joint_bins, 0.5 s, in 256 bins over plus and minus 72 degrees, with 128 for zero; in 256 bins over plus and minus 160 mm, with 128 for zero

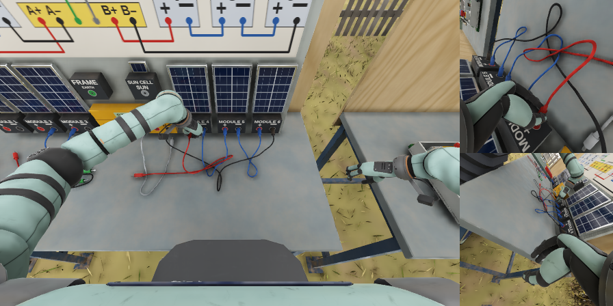R joints -7 71 -8 103 116 -63 -51, 348 -409 90, 13 -6 -99, 42 91 0, 27, tips 12 19 104, 18 59 105, 3 59 105. L joints 51 36 -53 80 78 -77 -30, 543 149 81, 38 39 -84, -5 92 40, 8, tips 12 -29 104, 17 -49 105, 3 -49 105. Torso joints 390. Base. Head 0 54. Camera 72 -2 632, 57 0 -82, 0 -100 0

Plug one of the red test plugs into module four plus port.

128 128 128 128 128 128 128 85 128 128 128 128 128 128 128 128 128 129 127 128 125 129 129 126 0 128 128 128 128 128 128 128 128 128 128 128 128 128 128 128
